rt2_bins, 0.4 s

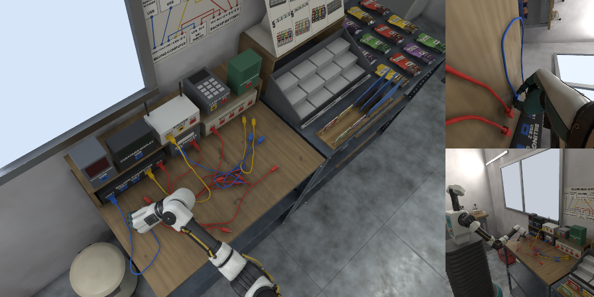R 627 -256 843, 71 -4 -71, 6 100 0, 2, tips 15 34 123, 16 60 125, 7 43 71, -10 40 63, -21 40 57. Base. Camera 212 -91 1967, 25 -44 -86, -82 -57 5

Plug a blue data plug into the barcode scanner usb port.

0 128 128 139 128 128 128 255 127 126 130 127 131 130 128 128 125 128 128 126 128 128 126 128 128 128
